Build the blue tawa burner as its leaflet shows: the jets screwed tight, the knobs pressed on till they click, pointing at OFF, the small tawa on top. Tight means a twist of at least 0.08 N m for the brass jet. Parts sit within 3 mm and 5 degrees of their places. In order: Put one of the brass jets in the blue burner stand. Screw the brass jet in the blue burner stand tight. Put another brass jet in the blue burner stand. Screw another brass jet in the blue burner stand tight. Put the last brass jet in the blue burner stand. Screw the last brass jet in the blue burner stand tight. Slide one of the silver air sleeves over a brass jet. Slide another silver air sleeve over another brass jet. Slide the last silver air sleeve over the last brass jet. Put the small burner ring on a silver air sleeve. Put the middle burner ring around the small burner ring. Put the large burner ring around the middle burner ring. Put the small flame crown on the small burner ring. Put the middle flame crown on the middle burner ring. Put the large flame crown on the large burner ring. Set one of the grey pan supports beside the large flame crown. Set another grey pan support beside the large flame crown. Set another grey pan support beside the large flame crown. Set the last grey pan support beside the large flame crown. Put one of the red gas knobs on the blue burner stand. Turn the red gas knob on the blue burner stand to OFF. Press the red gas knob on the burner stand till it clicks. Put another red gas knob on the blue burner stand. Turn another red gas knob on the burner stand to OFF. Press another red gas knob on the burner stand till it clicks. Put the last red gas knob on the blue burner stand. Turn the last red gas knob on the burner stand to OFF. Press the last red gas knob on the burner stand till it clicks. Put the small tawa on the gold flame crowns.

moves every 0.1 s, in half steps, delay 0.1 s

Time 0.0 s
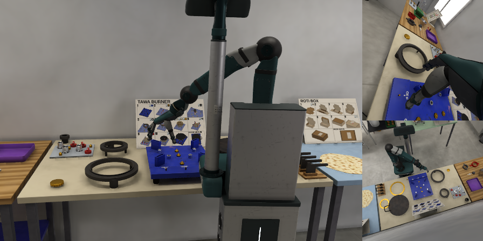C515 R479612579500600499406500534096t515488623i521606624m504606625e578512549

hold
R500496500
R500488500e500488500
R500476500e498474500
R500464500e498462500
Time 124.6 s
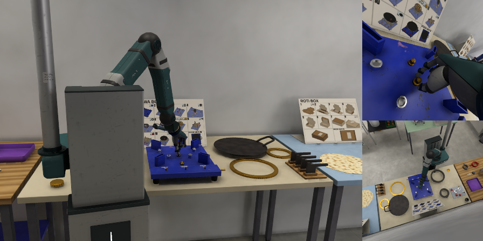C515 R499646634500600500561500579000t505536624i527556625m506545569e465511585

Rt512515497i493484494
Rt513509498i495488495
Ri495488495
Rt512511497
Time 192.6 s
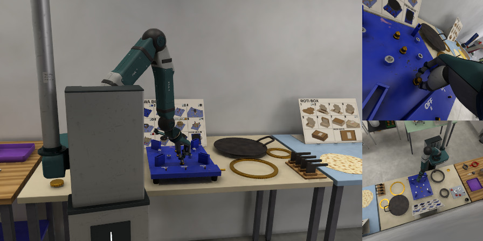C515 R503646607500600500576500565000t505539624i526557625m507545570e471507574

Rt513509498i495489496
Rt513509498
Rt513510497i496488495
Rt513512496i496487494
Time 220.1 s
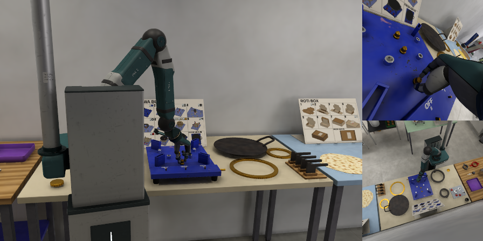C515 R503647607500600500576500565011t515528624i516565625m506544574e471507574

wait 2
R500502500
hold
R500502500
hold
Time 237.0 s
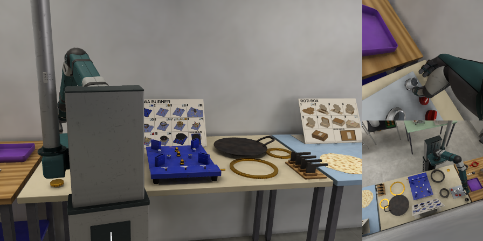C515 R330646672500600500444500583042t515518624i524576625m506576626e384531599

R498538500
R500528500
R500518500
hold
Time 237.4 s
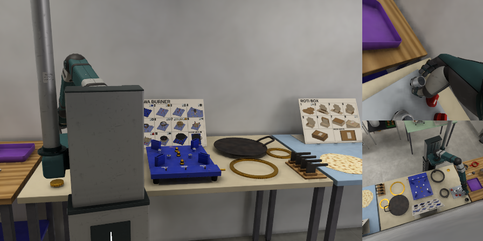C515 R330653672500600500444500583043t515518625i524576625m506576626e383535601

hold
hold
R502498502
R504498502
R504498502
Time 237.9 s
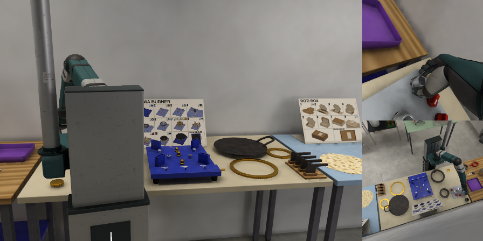C515 R330653673500600500444500583043t515518625i524576625m506576626e383536601

hold
R500500500500500500500
R500500500
Rt500506500i500495500m500494500
hold
Rt500506500i500495500m500494500
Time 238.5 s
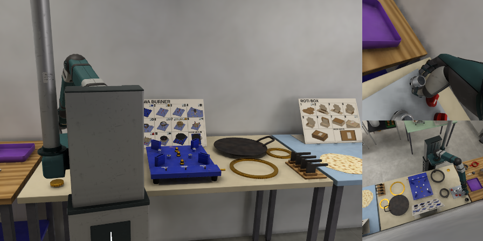C515 R330653673500600500444500583038t515520625i524573625m506573626e383536601

Rt500505500i500495500m500494500
Rt500505500i500495500m500494500
Rt500505500i500495500m500494500
Rt500505500i500495500m500494500
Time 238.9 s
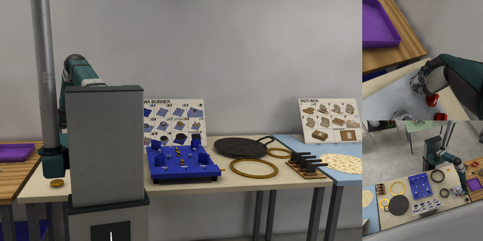C515 R330653673500600500444500583025t515526625i524567625m506566626e383536601

Rt500500499i500495500m500500499
Rt500505498i500499499m500497498
Rt501511497i499498499m500495498
Rt501514497i499497499m500494498
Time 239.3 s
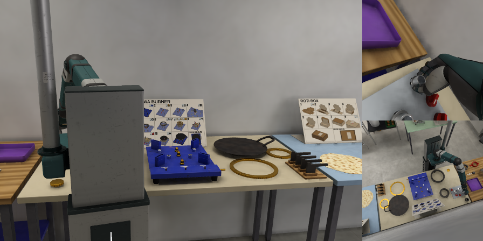C515 R330653673500600500444500583024t515526625i524565626m506565625e383536601

Rt501511498m500495498
Rt500510498
Ri500495499m500494498
hold
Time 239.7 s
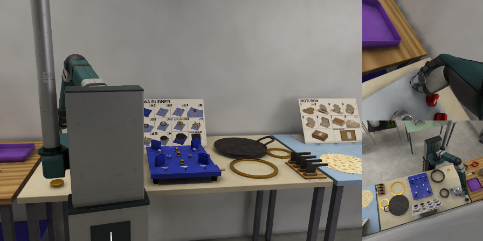C515 R330653673500600500444500583022t516528624i524566626m506565625e383536601

hold
R500454500t500511497
R500410500
R504388500t500512497i499495498
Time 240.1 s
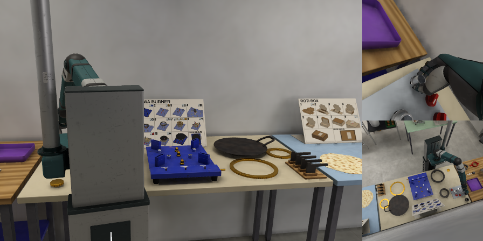C515 R330646673500600500444500583022t516528624i524565626m507565626e385529598

R512394499500502500500t500513496i499494498m499493497
R536410498498506500500
R567432491498510500500
R590462487500512500500
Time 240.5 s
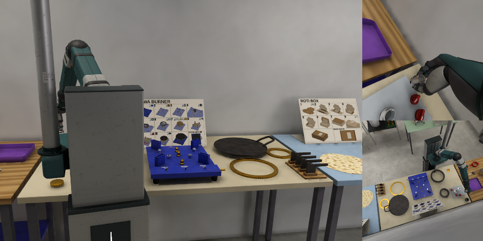C515 R336626672500600500447500585021t516529624i524565625m506565625e392515592

R604486489500514500500
R608498489498516498500
R608500487498516498500
R610500488500518500500
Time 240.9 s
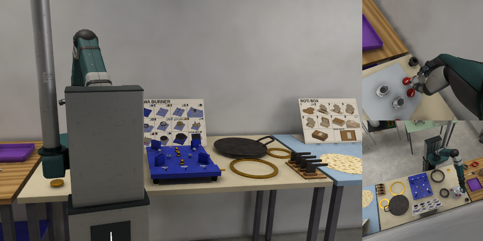C515 R354623670500600500455500589021t516529624i524565625m506565625e400509589

R612500488500518500500
R612500488498518498500
R612500488498520498500
R612500490500522500500
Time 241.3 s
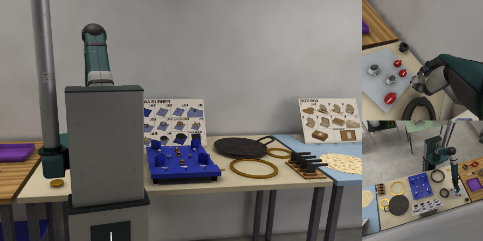C515 R380622666500600500469500595021t516529624i524565625m506565625e412502585

R612500490500522500500
R612500488500522498500
R612500488498522498500
R614500488498522498500
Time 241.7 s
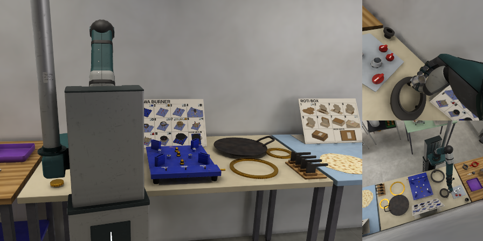C515 R400623663500600500483500599021t516529624i524565625m506565625e418499584

R614500488500524498500
R614500488500524500500
R614500488500526500500
R614500488500524500500
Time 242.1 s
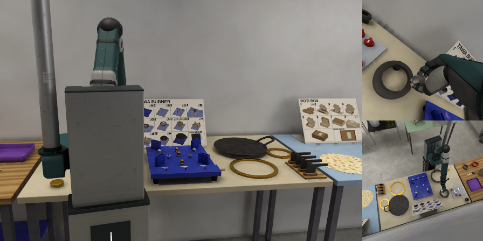C515 R423623660500600500500500600021t516529624i524565625m506565625e427497581

R614500486500524498500
R614500486500524498500
R616500486500526500500
R614500488500526500500
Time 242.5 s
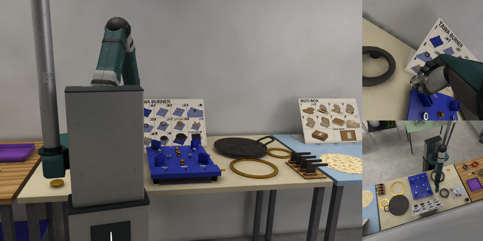C515 R449623657500600500521500598021t516529624i524565625m506565625e437497580

R614500486500524498500
R614498486498524498500
R614500486498524500500
R614502486500524500500
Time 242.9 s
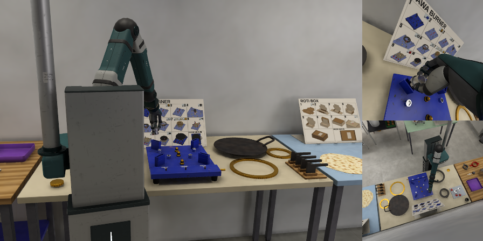C515 R469622655500600500537500593021t516529624i524565625m506565625e444498579

R610508486500522498500t500512497i498493498m501493498
R594532486500518498500
R570554489500512498500
R539560494500506498500
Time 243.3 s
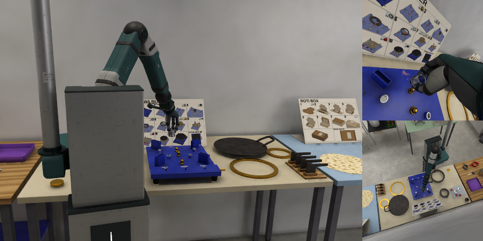C515 R490625652499600500551501586021t516529624i524565625m506565626e453502580

R516552498
R504530498
R502510498
hold
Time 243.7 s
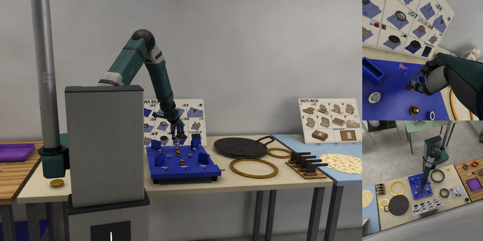C515 R495636651500600500553500585021t516528624i524565625m507565626e458508586

hold
R500508498
R503516494500502500500
R503518494
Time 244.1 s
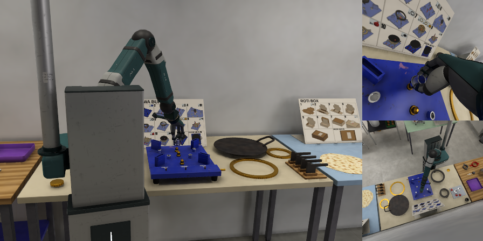C515 R496637651500600500553500585021t516528624i524565625m507565626e459509586

R502518496
R500520498
R500518500
R500512500
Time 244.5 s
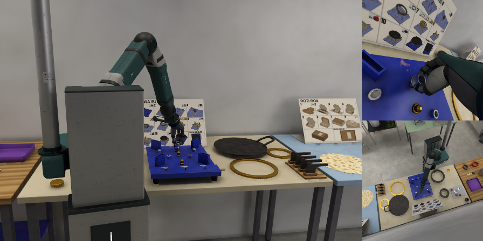C515 R496641650500600500554500584021t516528624i524565625m507565626e461512589

hold
hold
hold
R500500500
R500504500
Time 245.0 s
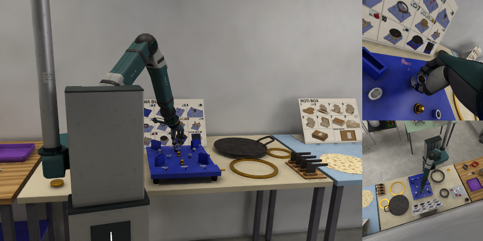C515 R496642650500600500554500584021t516528624i524565625m507565626e461512589

R498508500
R498508500
R500508500
R500508500
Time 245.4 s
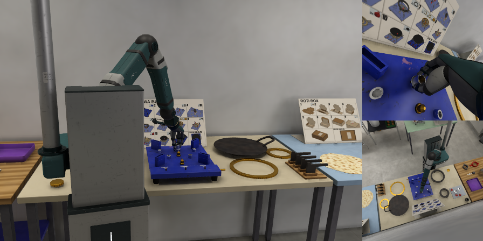C515 R496644650500600500554500584021t516528624i524565625m507565626e461513590

R500510500
R500510500
R500506500
R500500500
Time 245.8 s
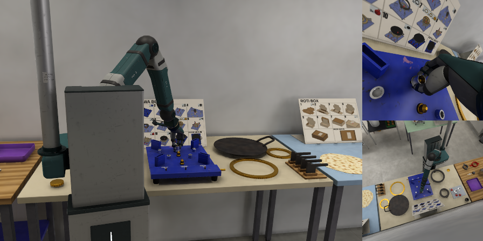C515 R496645650500600500554500584021t515528624i524564625m507564625e462514591

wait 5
Rt500510498i499496499m500495499
Rt500504499i500498499m500498499
Rt500499500i500501500m500501500
Rt500497500i500503500m500503500
Rt500495500i500505500m500505500
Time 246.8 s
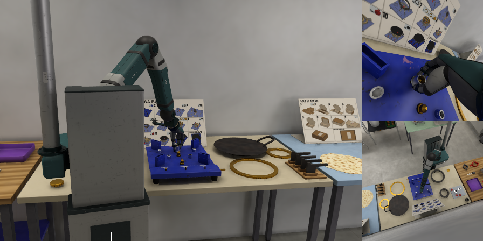C515 R496645650500600500554500584024t515526624i524565625m507566626e462514590

Rt500490499i500512500m500512499
Rt500492500i500509501m500509500
Rt500495500
Rt500499500
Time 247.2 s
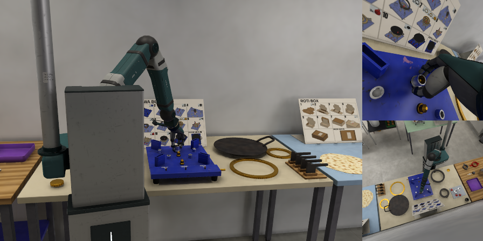C515 R496645650500600500554500584044t515517624i524577626m507576626e462514590

hold
R500494500
R500460500
R496420500
R476408501500496500500
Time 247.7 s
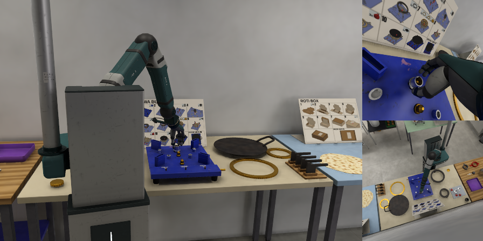C515 R496640650500600500554500584044t515517624i524577626m507576626e461512589

R449420503500490500500
R423450508498484500500
R404478510498480500500
R394494511500478500500
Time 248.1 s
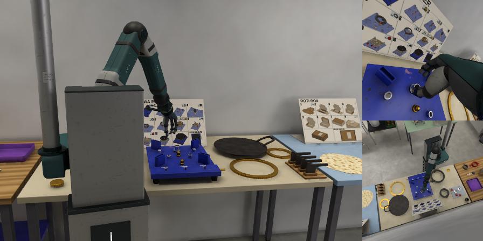C515 R484625651500600500546500589044t515517624i524577626m507576626e451501580

R392500513500478502500
R390502512500476502500
R390500512500476502500
R388500510500476502500
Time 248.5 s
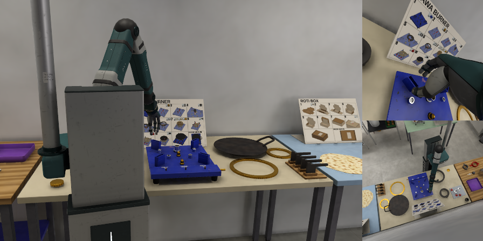C515 R459625653501600500528500596044t515517624i524577626m507576626e440498580

R388502510500476502500
R388502510500474500500
R388500512500474500500
R388500512500476502500
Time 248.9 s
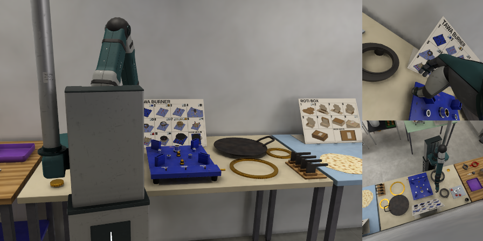C515 R439625655501600500512500599044t515517624i524577626m507576626e434497581

R386500510500476502500
R386500510500474502500
R388500510500474500500
R388502510500476502500
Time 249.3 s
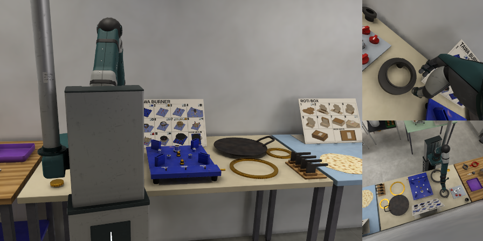C515 R417625657501600499494501600044t515517624i524577626m507576626e425498582

R386502510500476502500
R387500508500476502500
R388500508500478502500
R388500508502478502500
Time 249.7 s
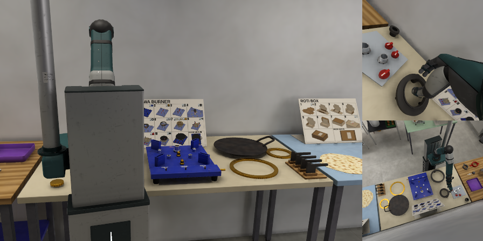C515 R394625660501600499476501597044t515517624i524577626m507576626e417500584

R390502508502478502500
R392510509500480502500
R397520507500482502500
R421548504500486502500
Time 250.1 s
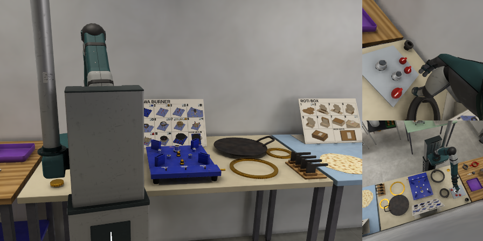C515 R371627662501600499462501592044t515517624i524577626m507576626e407504586

R454572501
R480572500
R494556499502498500500
R498532498
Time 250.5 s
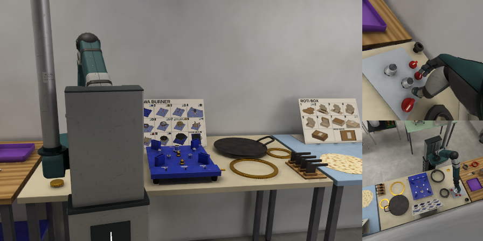C515 R363640663500600499457501590044t515517624i524577626m507576626e400513594

hold
R500502500
hold
R500504500
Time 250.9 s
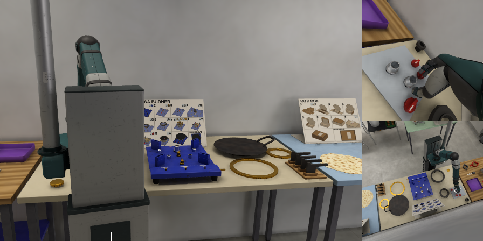C515 R363643662500600500457500590044t515517624i524577626m507576626e399516596

R490522503
R479544506500498500500
R481548506
R492538503500498500500
